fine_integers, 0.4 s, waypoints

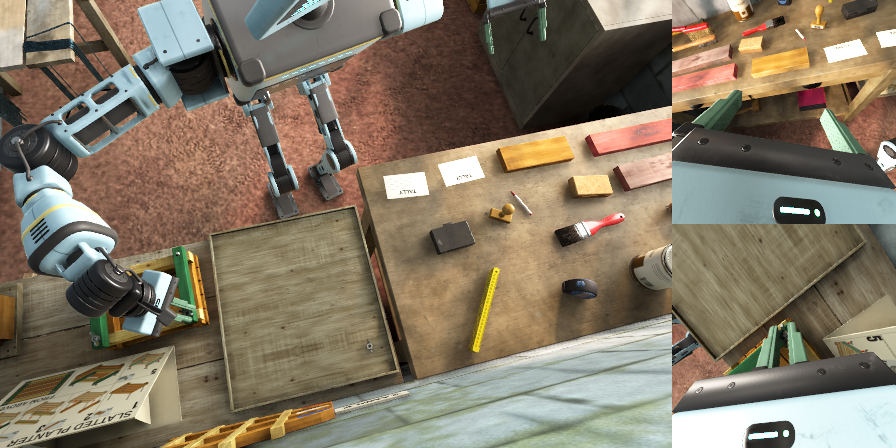R 521 -462 126, 24 30 -92, 78 -62 0, 12. L 254 520 183, 81 -11 -58, -39 -84 -39, 110. Base. Camera 730 -250 964, -28 17 -94, 44 90 3
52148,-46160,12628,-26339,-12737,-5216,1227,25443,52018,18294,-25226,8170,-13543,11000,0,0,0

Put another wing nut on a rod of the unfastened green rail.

52170,-46222,12526,-28159,-9339,-5578,0,25462,52010,18295,-25227,8172,-13538,11000,-13,-12,0
